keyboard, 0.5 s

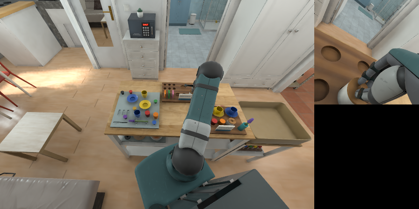R 322 765 742, -2 100 8, 40 -7 92, 9, tips 15 35 125, 22 58 126, 4 60 125. Base. Head -24 53. Camera 1644, 0 80 61, 100 0 0

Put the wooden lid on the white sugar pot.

> z14 thumb 0 -7 -1 index -1 7 -1 middle 0 5 0
